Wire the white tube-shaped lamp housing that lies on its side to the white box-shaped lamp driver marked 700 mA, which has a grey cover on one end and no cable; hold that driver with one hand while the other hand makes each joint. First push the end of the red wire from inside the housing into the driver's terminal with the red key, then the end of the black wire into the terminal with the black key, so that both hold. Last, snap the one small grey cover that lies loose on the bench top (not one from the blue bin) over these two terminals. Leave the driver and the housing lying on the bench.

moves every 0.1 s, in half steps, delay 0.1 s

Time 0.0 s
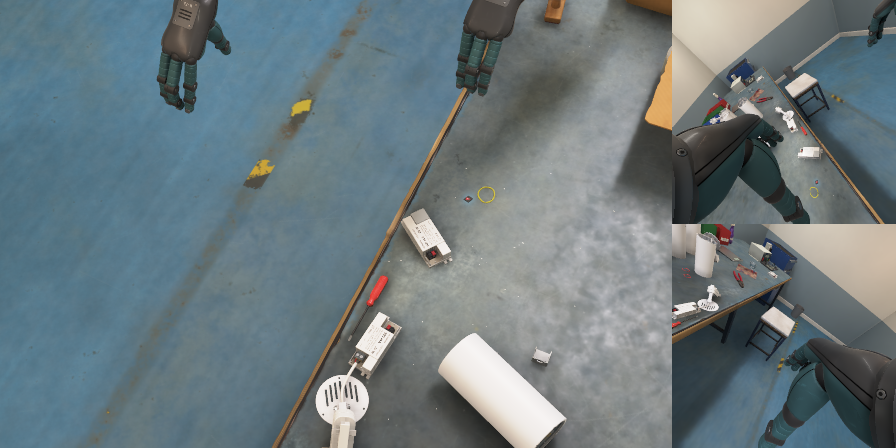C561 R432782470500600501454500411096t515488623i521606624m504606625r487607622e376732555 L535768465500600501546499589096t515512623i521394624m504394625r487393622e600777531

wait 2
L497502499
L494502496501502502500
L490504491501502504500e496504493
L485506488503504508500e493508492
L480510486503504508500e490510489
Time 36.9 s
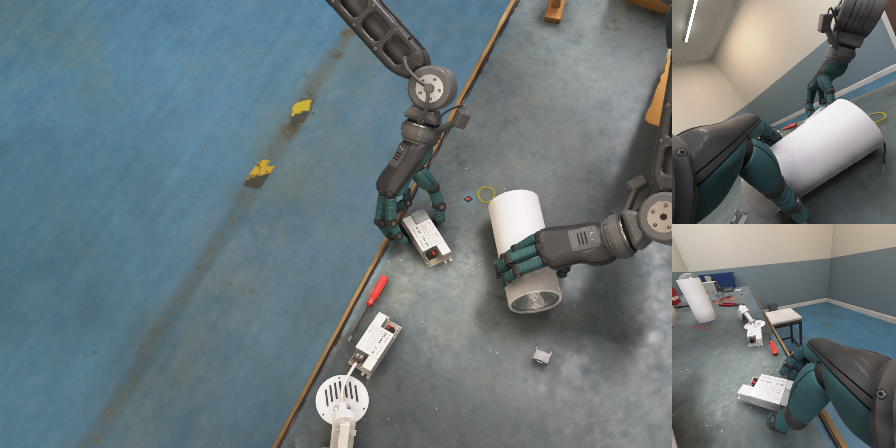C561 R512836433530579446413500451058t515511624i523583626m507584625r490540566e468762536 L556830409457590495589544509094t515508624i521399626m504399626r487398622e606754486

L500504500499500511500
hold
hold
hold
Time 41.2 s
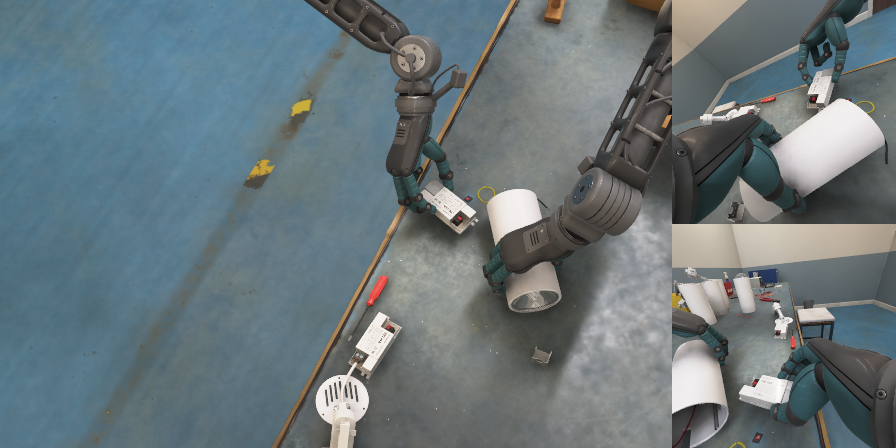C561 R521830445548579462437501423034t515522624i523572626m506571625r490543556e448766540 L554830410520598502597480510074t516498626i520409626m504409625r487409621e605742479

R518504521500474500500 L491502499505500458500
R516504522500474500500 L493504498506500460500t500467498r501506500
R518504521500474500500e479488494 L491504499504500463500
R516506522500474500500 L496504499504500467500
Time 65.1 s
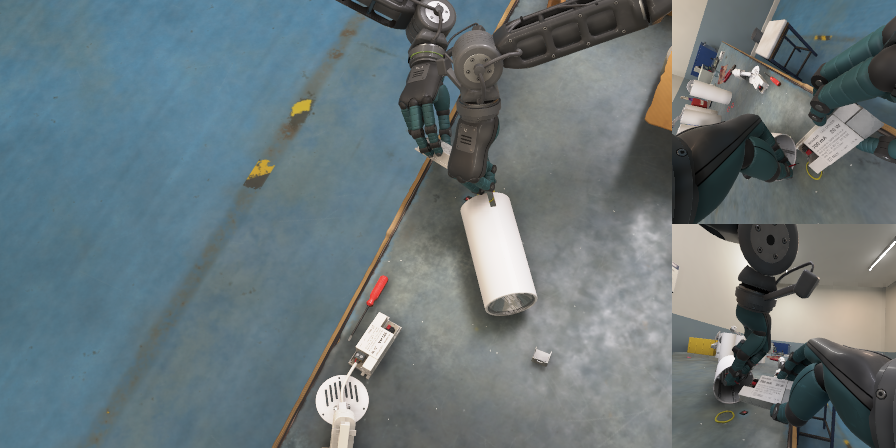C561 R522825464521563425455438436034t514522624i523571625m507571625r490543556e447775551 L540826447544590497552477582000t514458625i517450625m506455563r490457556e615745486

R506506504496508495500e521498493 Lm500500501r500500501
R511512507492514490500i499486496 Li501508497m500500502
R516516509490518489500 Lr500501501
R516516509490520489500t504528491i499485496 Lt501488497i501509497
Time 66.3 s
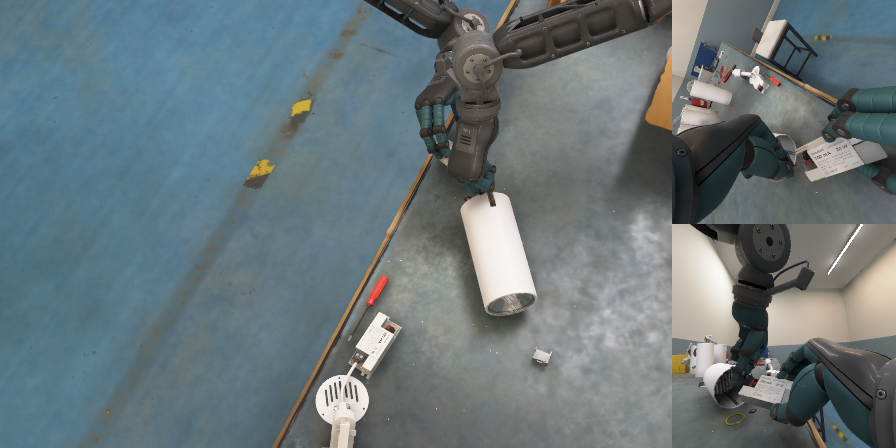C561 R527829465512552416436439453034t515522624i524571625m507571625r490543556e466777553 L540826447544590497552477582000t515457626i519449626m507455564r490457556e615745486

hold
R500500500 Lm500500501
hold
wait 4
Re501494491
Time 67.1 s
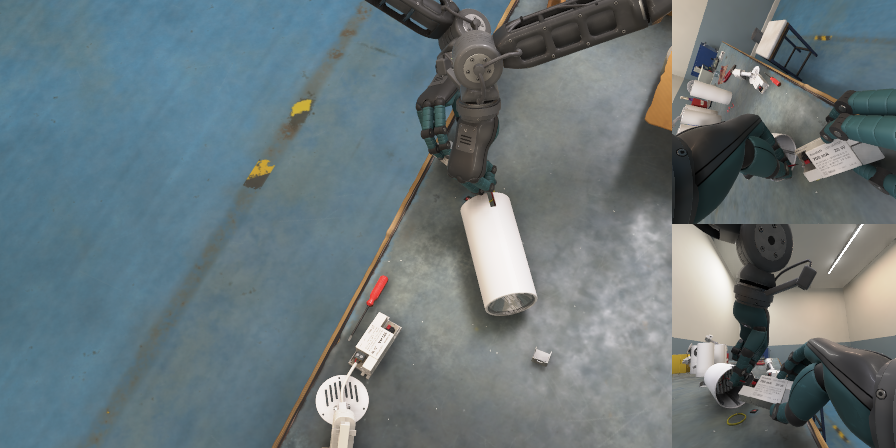C561 R527829465513552416436439453034t515522624i524571625m507571625r490543556e467777553 L540826447544590497552477582000t513458626i517449625m507456565r490458557e615745486

Re501484478
R502498499e502476468
Re505474465
Re507472466
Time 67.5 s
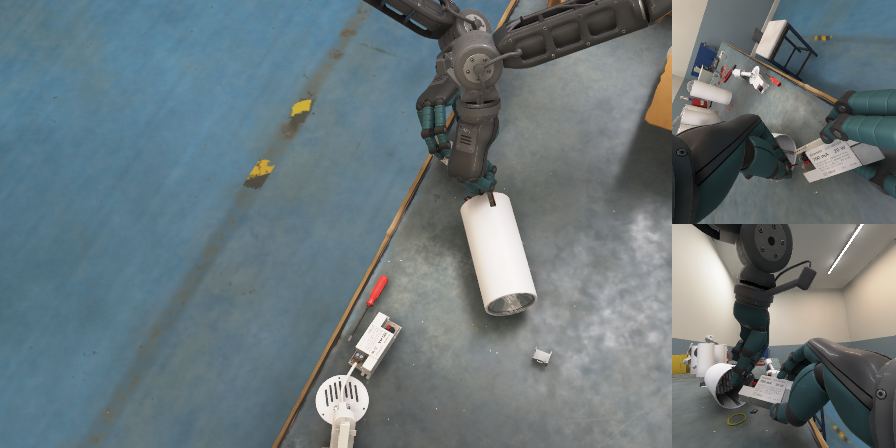C561 R527829465513552415436439453034t515522624i524571625m507571625r490543556e467773547 L540826447544590497552477582000t513458626i517449625m507456565r490458557e615745486

R500500500e506478473
Re504488486
hold
hold
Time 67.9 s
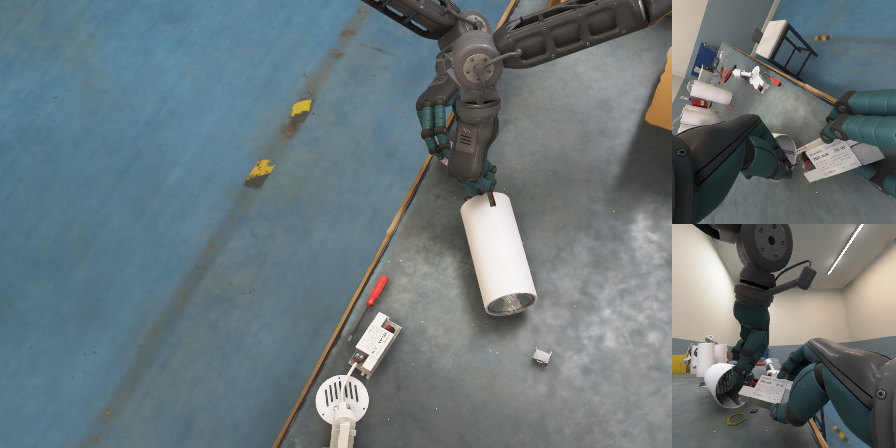C561 R527829465513552416436439453034t515522624i524571625m507571625r490543556e468770544 L540826447544590497552477582000t513458626i517449625m507456565r490458557e615745486

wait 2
R502498499
R506496498e501504504
R507494496e504504505
R504498494e505502503
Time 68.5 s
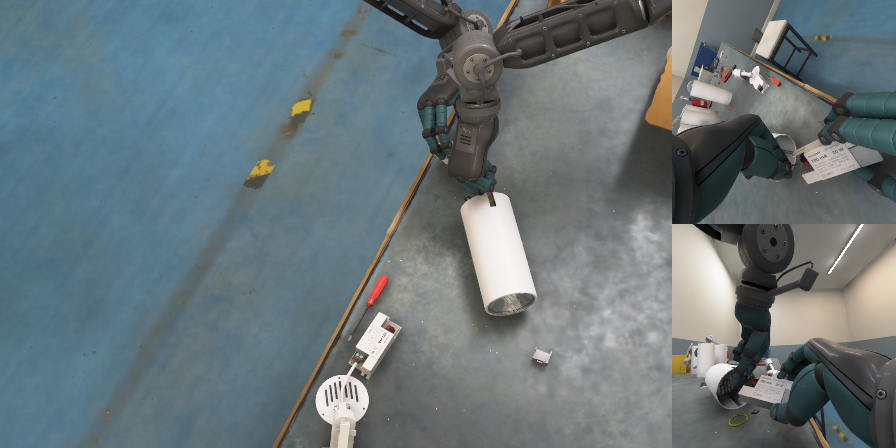C561 R528828464512552416436439453034t515522624i524571625m507571625r490543556e468770544 L540826447544590497552477582000t513458626i517449625m507456565r490458557e615745486

R503498497
hold
hold
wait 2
L498502501
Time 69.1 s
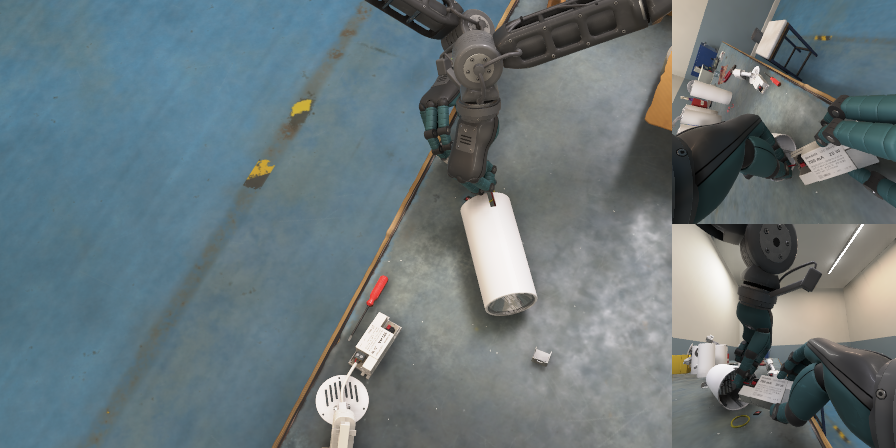C561 R528828464512552416436439453034t515522624i524571625m507571625r490543556e469770544 L540826447544590497552477582000t513458626i517449625m507456565r490458557e615745486

L496502501
L495502504
L495502504
Rt505529491 L496502506
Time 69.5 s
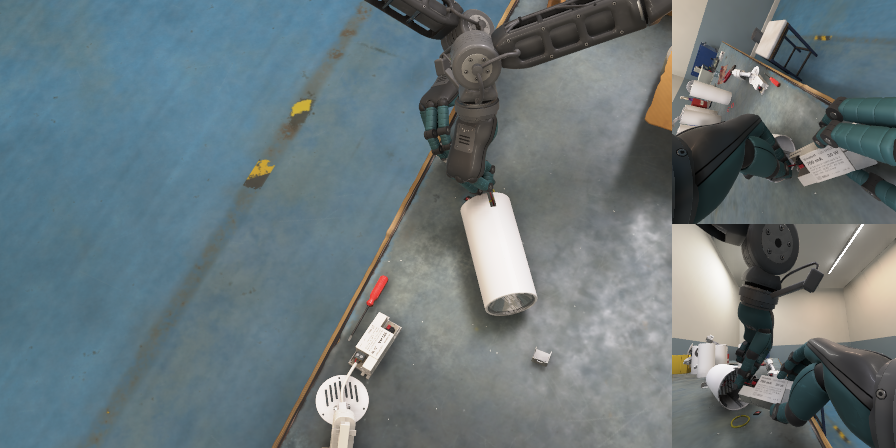C561 R528828464512552416436439453034t515522624i524571625m507571625r490543556e469770544 L540826447544590497552477582000t513458626i517449625m507456565r490458557e615745486

L496500506
L496500506
L496500506t503489497i502511496
R501500497t504531490i498484496 L496502506t503488496i502513495m500500499
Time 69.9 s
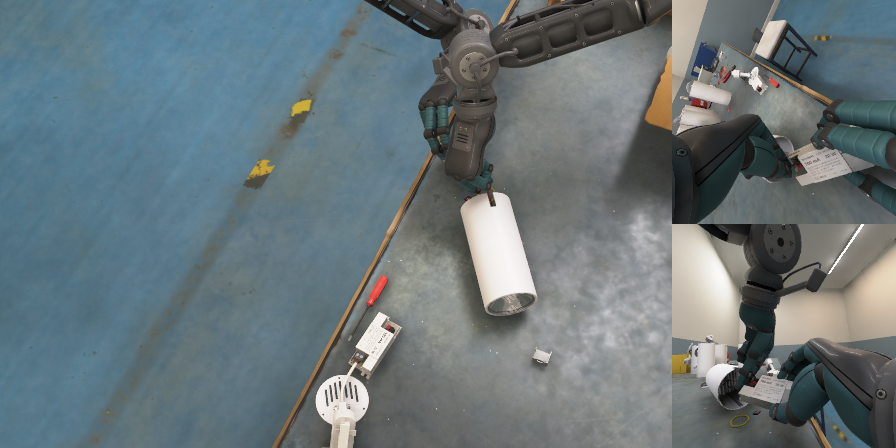C561 R528828464512552416436439453034t516522624i524571625m507570624r490543556e468770544 L539826448544590497552477583000t513457625i517449625m507456565r490458557e615746486

R500500500m499487496 L500500500t503486495i502515494r500499499
Lt503485495i502516494m500500498
hold
Lr500500499
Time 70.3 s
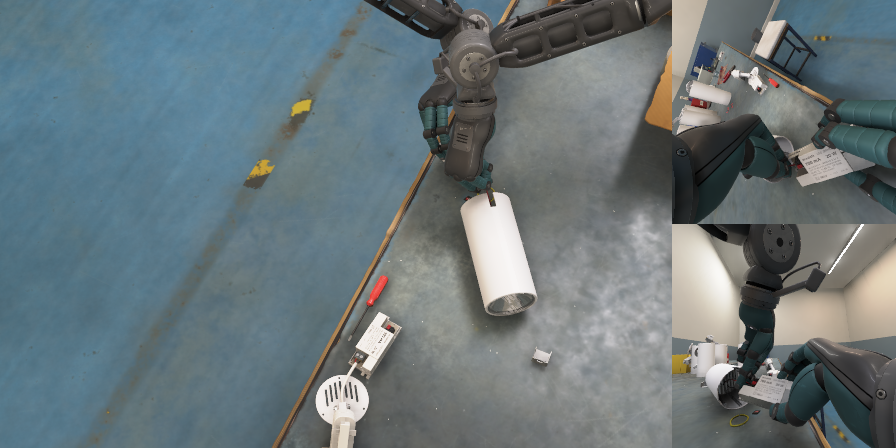C561 R528828464512552416436439453034t516522624i523571625m507571625r490543556e468770544 L539826448544590497552477582000t513457625i517450625m507455564r490457557e615746486

hold
hold
Lt502484494i501516493
Lt502482493i502518492
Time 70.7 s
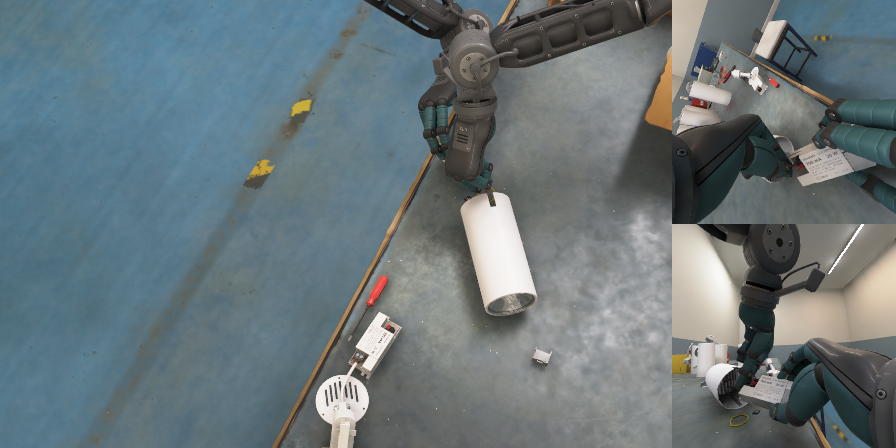C561 R528828464512552416436439453034t515522624i523571625m507571625r490543556e468770544 L539826447544590497552477582000t514457625i519450625m507455563r490457556e615746486

Rt504530491 L499500504t502481493
L500502506
L500502506
hold
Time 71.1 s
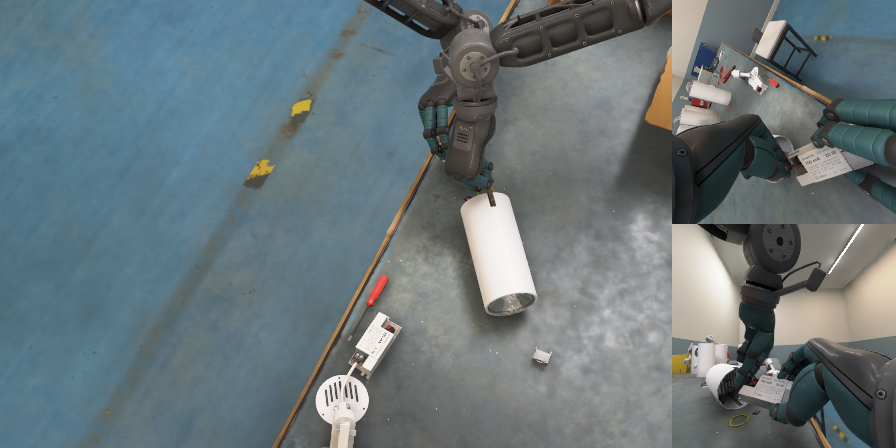C561 R528828464512552416436439453034t515522624i523571625m507571625r490543556e468770544 L539827448544590497552477582000t512455625i517451625m507455563r490457556e615746486

L497500503
L497500503
Rt504529491i498485496m499488496 L497500505
L497500505
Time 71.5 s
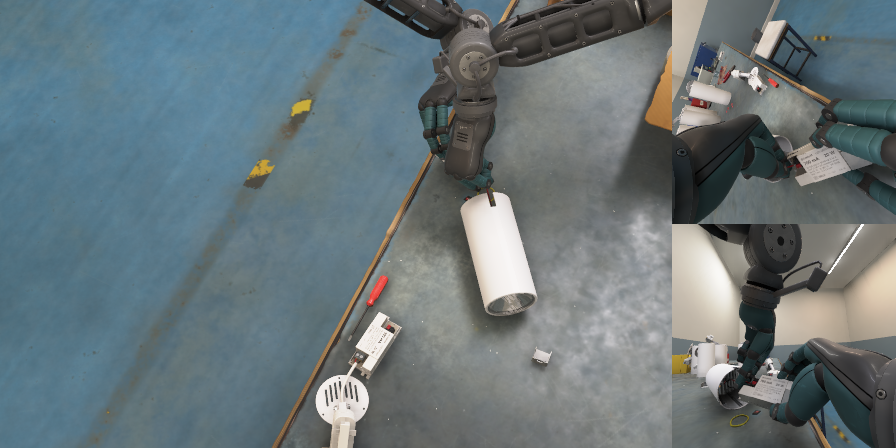C561 R528828464512552416436439453034t515522624i523571625m507571625r490543556e468770544 L539827448544590497552477582000t510456625i517451625m506455563r490457556e615746486

L496502506
hold
Rt505531491i499484496m500487496
hold
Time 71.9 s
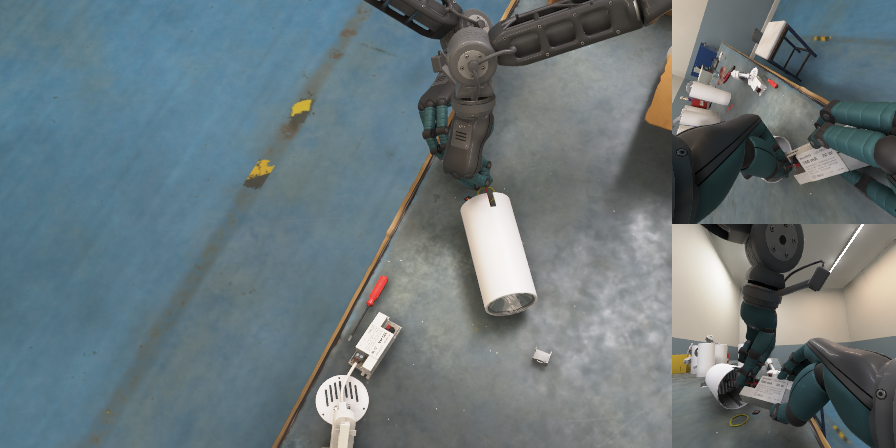C561 R528828464512552416436439453034t515522624i523571625m506571625r490543556e468770544 L539827449544590497552477582000t508455624i517452625m506455563r490457556e614746486

hold
hold
Rt504529491 L501500502
L502500499
L503500497
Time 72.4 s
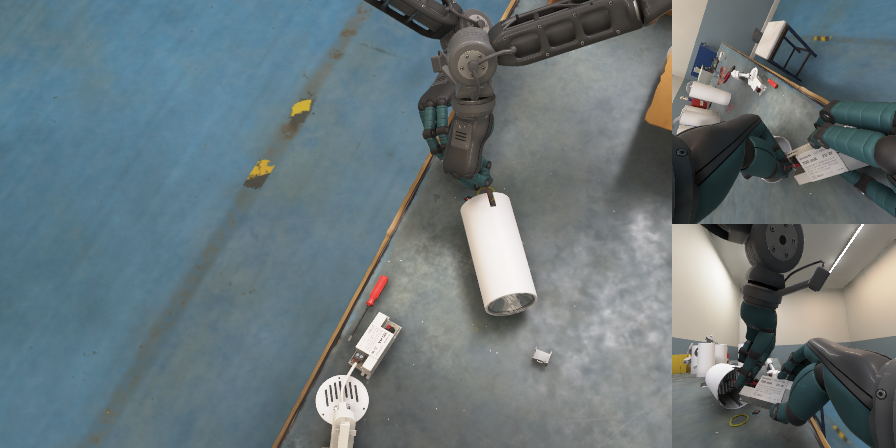C561 R528828464512552416436439453034t515522624i523571625m506571625r490543556e468770544 L539827449544590497552477582000t508455624i517452625m506455563r490457556e615746486

Rt504528491i499485496m500488496 L503500497
L503498497
Ri499486496 L503498497t508488496i502511495
Rt504527492 L503498495t507492498i501508497
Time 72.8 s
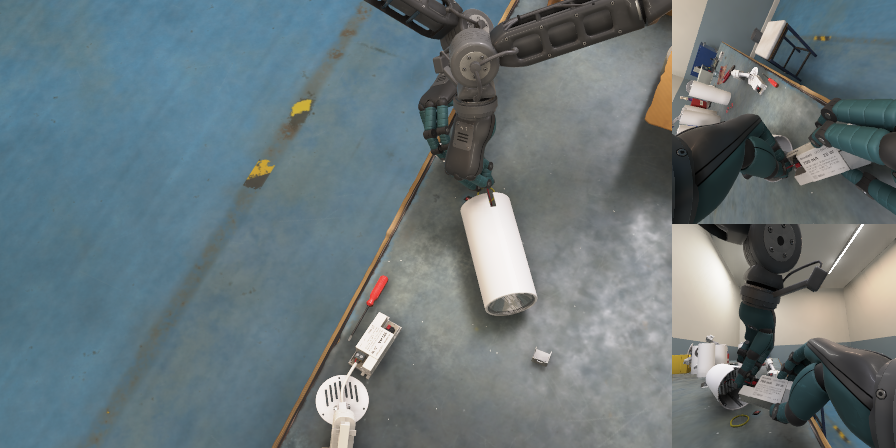C561 R528828464513552416436439453034t515522624i524571625m507571625r490543556e468770544 L539826448544590497552477582000t508455624i518452625m506455563r490457556e615746486

Rt503528492 L503500497m500500501r500500501
Lm500500502
Rt503529491i498485496 Lr500501502
hold
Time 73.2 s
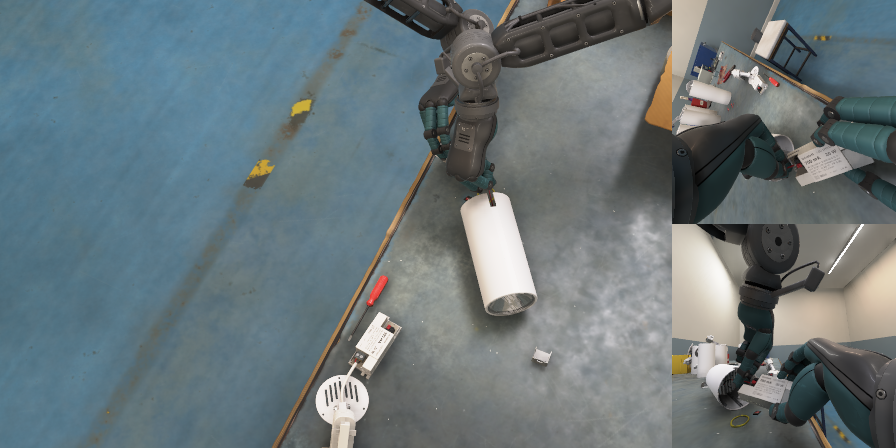C561 R528828464513552416436439453034t516522624i524571625m507571625r490543556e468770544 L540826448544590497552477582000t509456624i517452625m506455563r490457556e615745487

hold
hold
hold
R499500503
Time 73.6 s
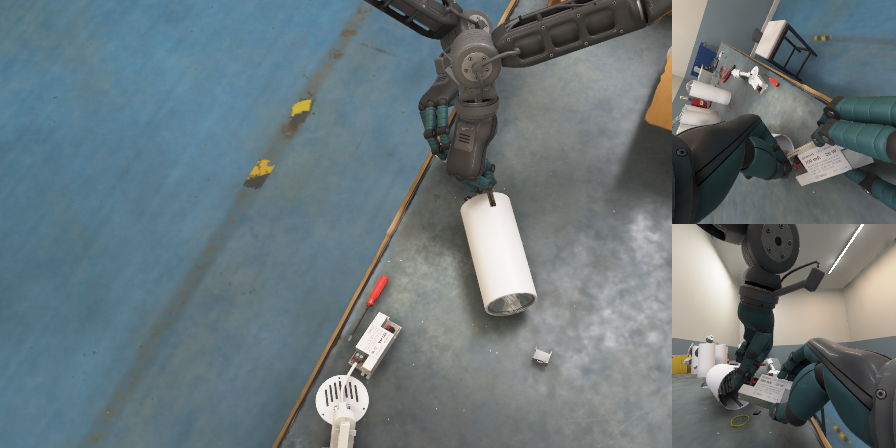C561 R528828464513552416436439453034t516522624i523571625m507571625r490543556e468770544 L540826448544590497552477582000t508456624i517452624m506455564r490458558e615746487

R497500503e494506508 Lm500501501
R497500503e493510511
R495502504e493510511 Lt507490498
Re496506506
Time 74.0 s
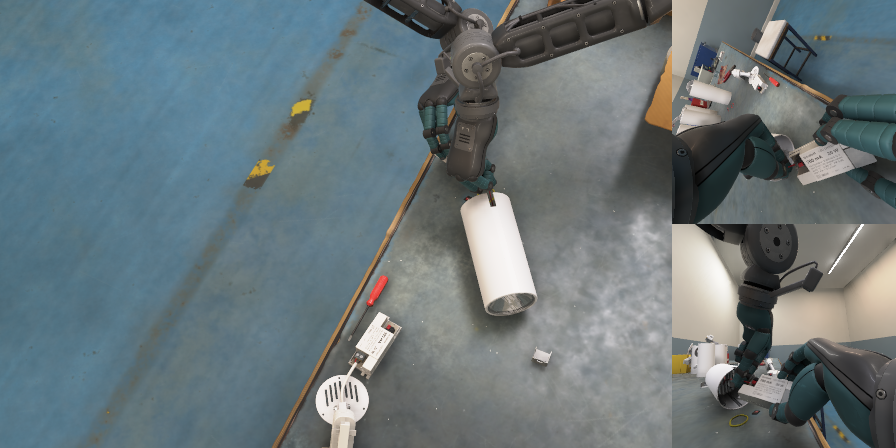C561 R528828465513552416436439453034t516522624i523571625m507571625r490543556e467772546 L540827448544590497552477582000t509455624i517453624m506456565r490458558e615745487

Lt506491498
hold
hold
R500498500502500499500 L500500500496492501500
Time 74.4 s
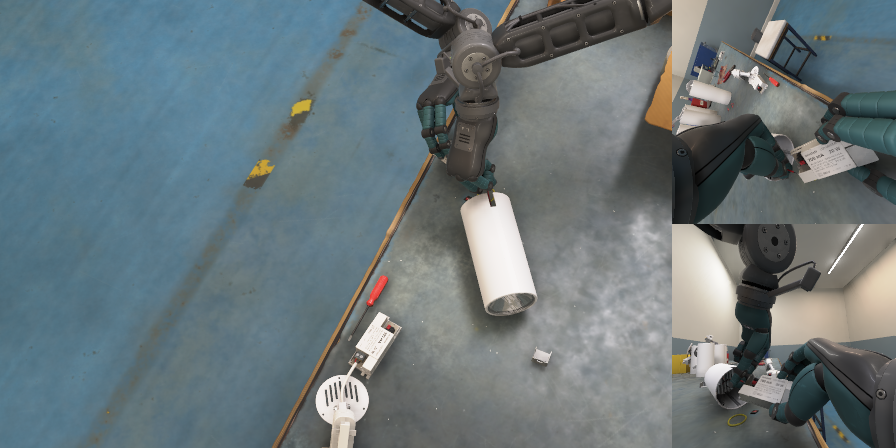C561 R527828465512552416436439453034t516522624i523571625m507571625r490543556e467772546 L540826448544590497552477582000t508456625i517453624m506455565r490458558e615745487

R498498501503498497500e489506504 L500500500492484503500
R496498501503496497500t502530491e482508508 L498500501489476506500
R496500501505496496500e478510510 L499500503487472506500
R496498499505496496500 L501500502487470504500
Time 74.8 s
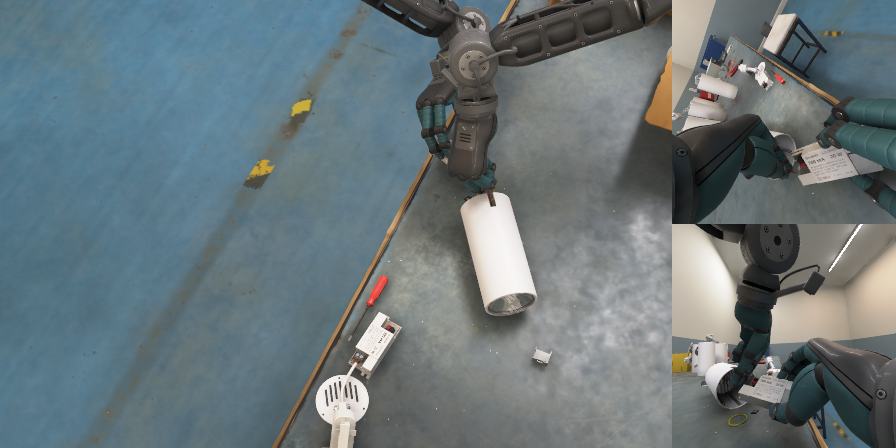C561 R527828465514553417436441451034t516522624i523571625m507571625r490543556e465773547 L540826448543590497544482588000t508456625i517453624m506455565r490458558e614747487

R496498499504496494500e479508507 L503500501487468504500
R494498500504496494500 L502500499487468504500
R494500502506496494500e479508511 L501500502487468506500
R496498501504496494500 L501500502485468507500
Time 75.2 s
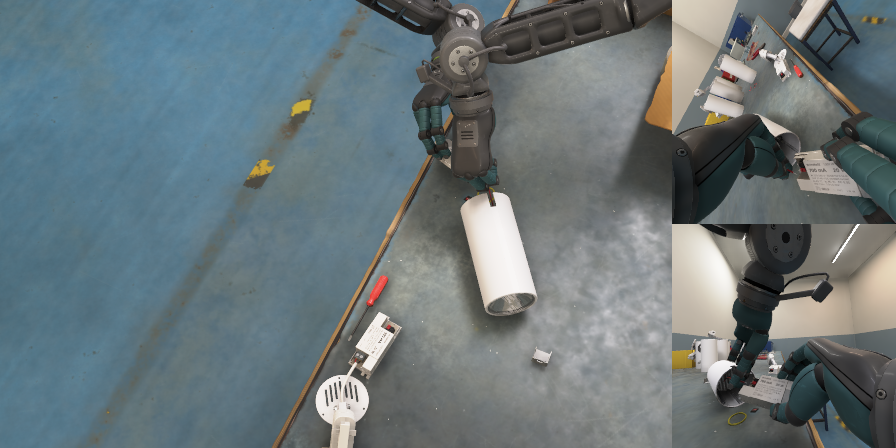C561 R526828465519556419435445447034t515522624i523571625m507571625r490543556e460775549 L540827448540592498522493597000t508456625i517453624m506455565r490458558e612751488

R496498499505496496500e481510513 L501500502485470505500
R497500499503496497500 L501502502489476504500
R498500501503496497500e490510514 L498500501492482503500
L502500499
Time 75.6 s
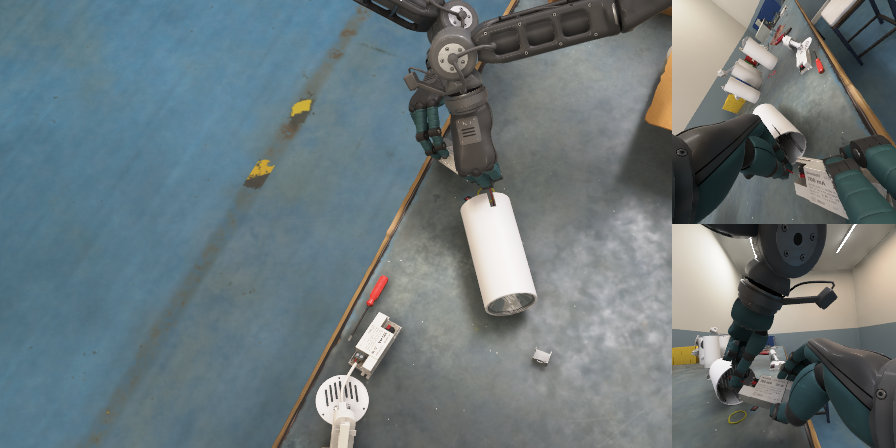C561 R526828465523558422435449443034t515522624i523571625m507571625r490543556e457776551 L540827448536593497503502600000t508456625i517453624m506455565r490458558e609755489

hold
R500500500
hold
hold
L499500503497492499500
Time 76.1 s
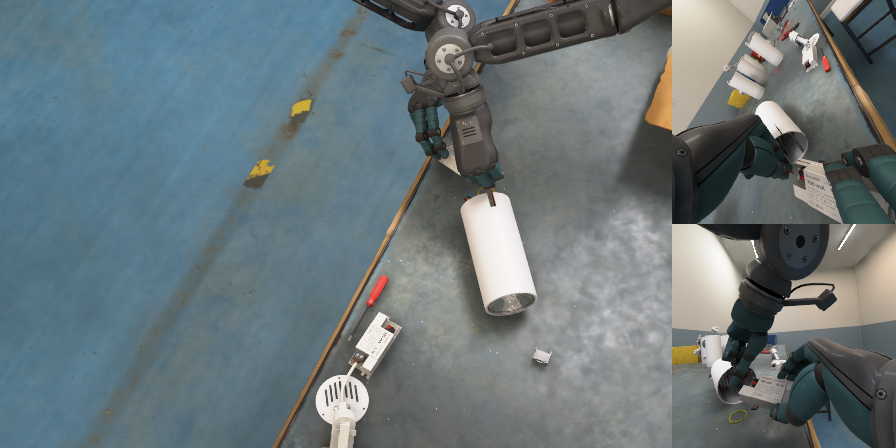C561 R526828465523558422435450443034t515522624i523571625m507571625r490543556e456776552 L540827448536593497500503600000t508456625i517453624m506455565r490458558e609755489

L497500505495482497500
L496502506493478498500
L497502505493480498500
L499502503495488497500
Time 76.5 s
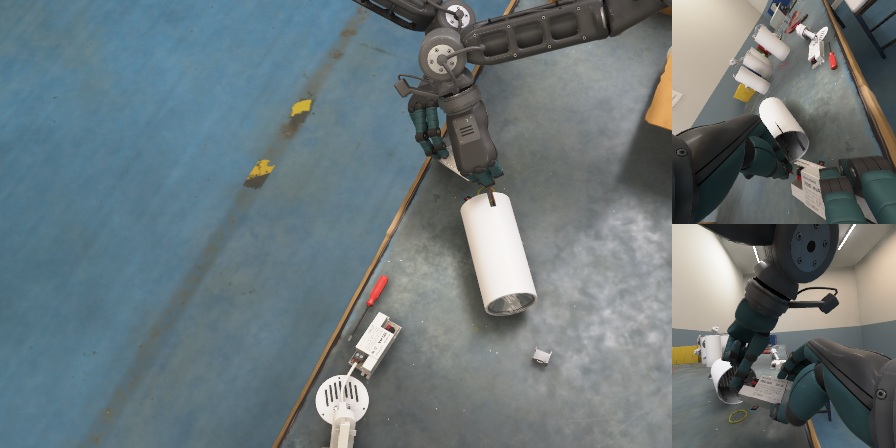C561 R526828465523558422435450443034t515522624i523571625m507571625r490543556e456776552 L539827449538593498489506599000t508456625i517453624m506455565r490458558e605758489

L501500502
L500500500
hold
hold
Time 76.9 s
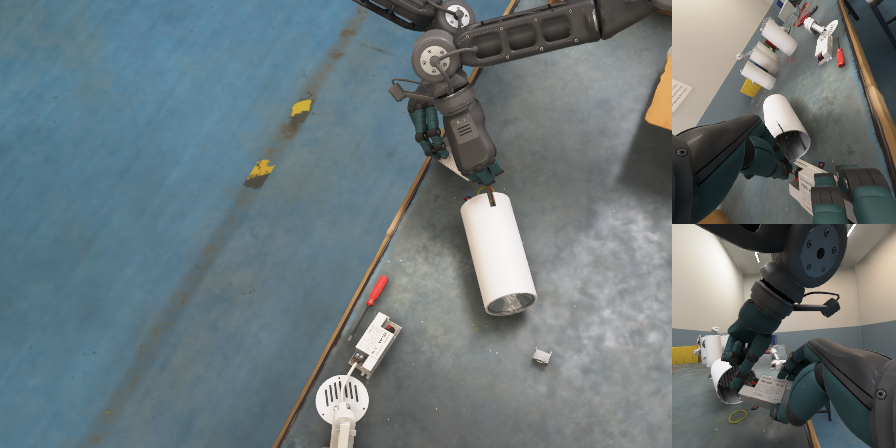C561 R526828465523558422435450443034t515522624i523571625m507571625r490543556e456776552 L540827449539592498486508599000t508456625i517453624m506455565r490458558e604758489

L498500501
L496500499
Rt504529491 L496500499
L496500501
L497502503
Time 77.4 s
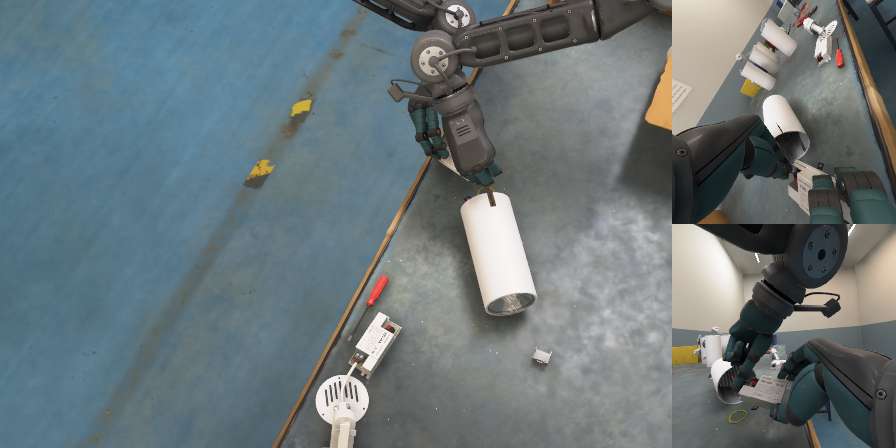C561 R526828465523558422435450443034t515522624i523571625m507571625r490543556e456776552 L539827449538592498486508599000t508456625i517453624m506455565r490458558e603759489

L497502505
L497502505
L496500506
Lt507488497i501508497m500500499
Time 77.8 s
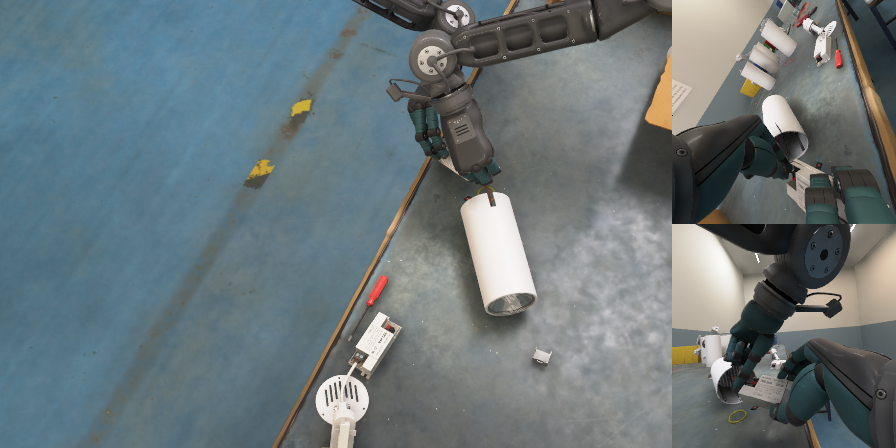C561 R526828465523558422435450443034t515522624i523571625m507571625r490543556e456776552 L538827449539592498486508599000t508456625i517453624m506455565r490458558e603759489

L496502506t508487496i502510496r500499499
Lt508485495i502511495m500500498
Lt508484495i502513494r500499498
L497500503t506486495i501514494
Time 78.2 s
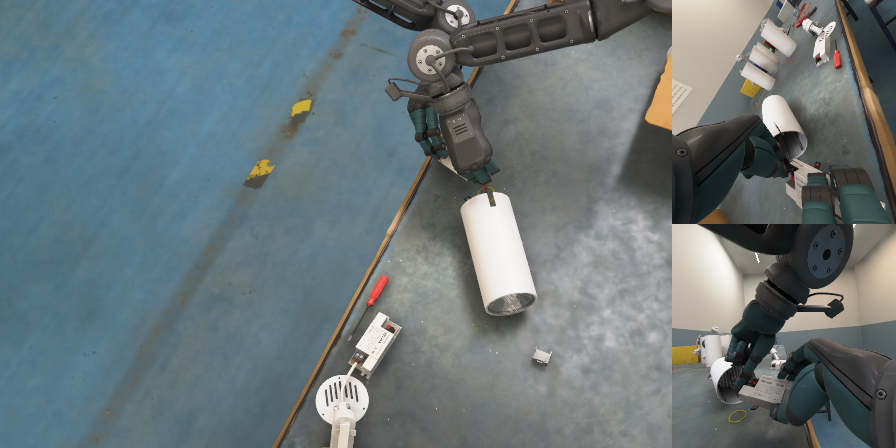C561 R526828465523558422435450443034t515522624i523571625m507571625r490543556e456777552 L538827450539592498486508599000t510452624i519454624m506454564r490457557e603759489

Lt507486495
hold
hold
hold
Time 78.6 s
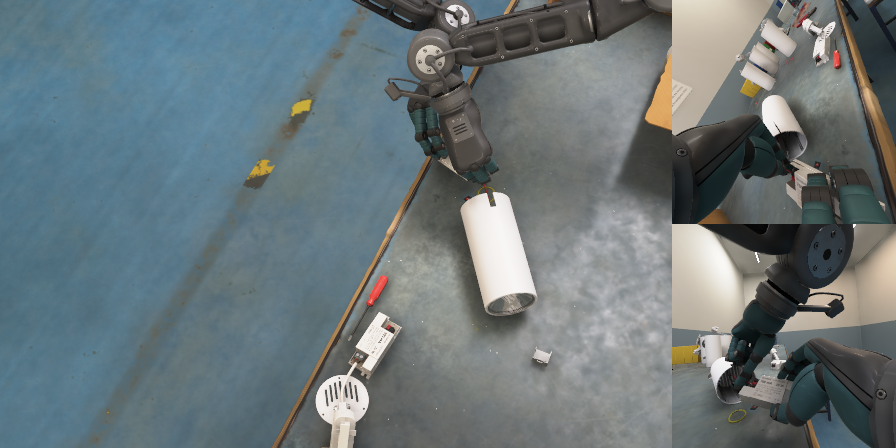C561 R526828465523559422435450443034t515522624i523571625m507571625r490543556e456777552 L538827450539592498486508599000t509451623i519455624m506454564r490457556e603759489

hold
L497500503
hold
L496502506
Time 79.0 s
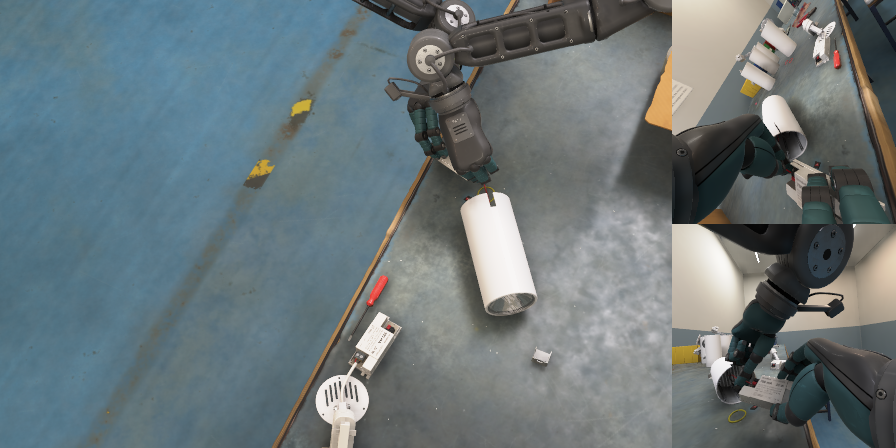C561 R526828465523559422435450443034t515522624i523571625m507571625r490543556e456777552 L538827450539592498486508599000t510451623i519455624m506454564r490457556e603759489

hold
hold
hold
hold
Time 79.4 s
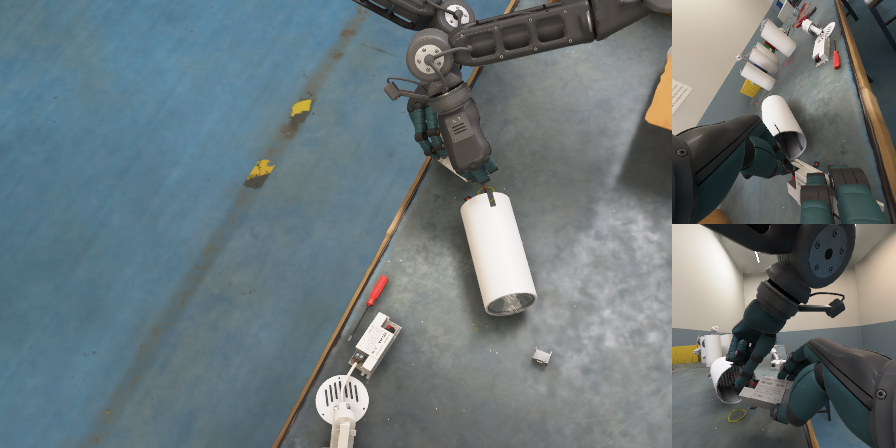C561 R525828465523559422435450443034t514522624i523571625m507571625r490543556e456777552 L538827450539592498486508599000t510451623i519455624m506454564r490457556e602759489

Rt505530490 L496500506
hold
hold
hold
Rt506530490m499487495
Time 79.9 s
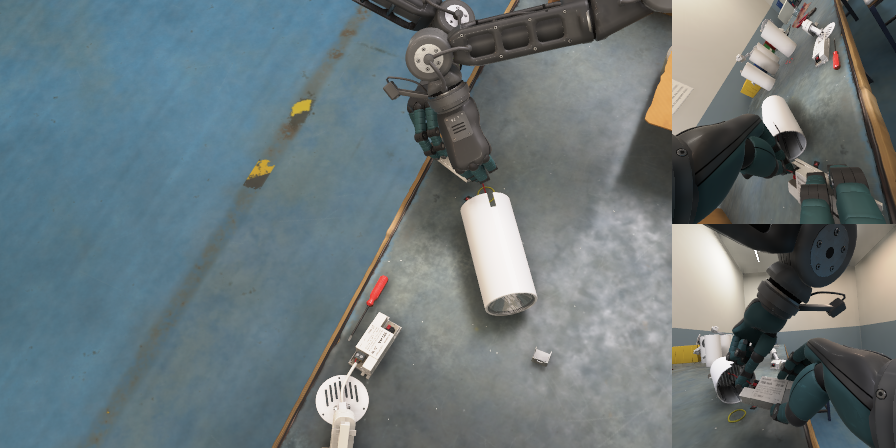C561 R525828465523559422435450443034t514522624i523571625m507571625r490543556e456777552 L538827450539592498486508599000t510451623i519455624m506454564r490457556e602759489

L496502506
Rt506531490i499484496
Rm499487496
Rt505533489i499483496m499486496
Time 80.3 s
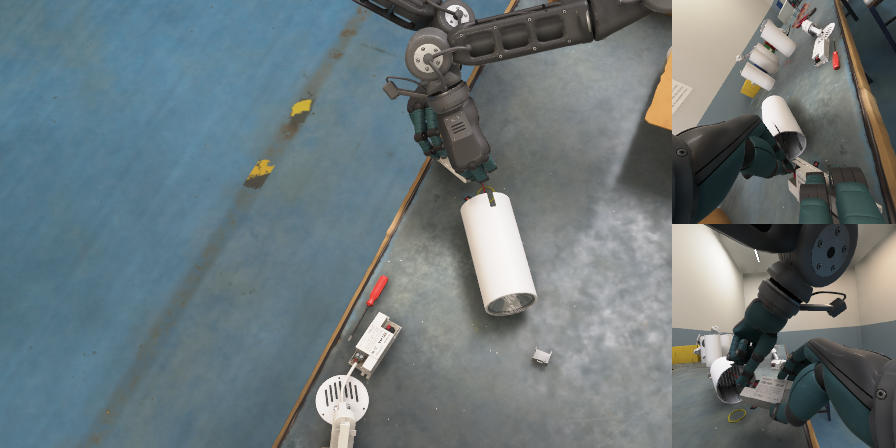C561 R525828465523559422435450443034t515522624i523571625m506571624r490543556e456777552 L537827450539592498486508599000t510450623i519455624m506454564r490457556e602760489

hold
hold
Rt504531490i498484496m500487496
Rt504530491
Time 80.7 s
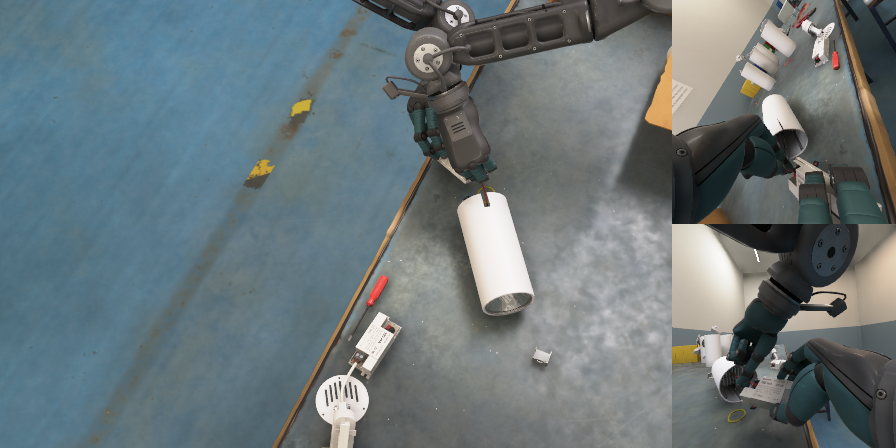C561 R525828465523559422435450443034t515522624i524571626m505571625r490543556e456777552 L537827450539592498486508599000t510450623i519455624m506454564r490457556e602760489

Rt504528491i498485496m500488496 L499502503
R501498502 L502502499
R497500503t504528492i499486496m500489497e498508513 L503502497
R492500507e494512519 L503502497
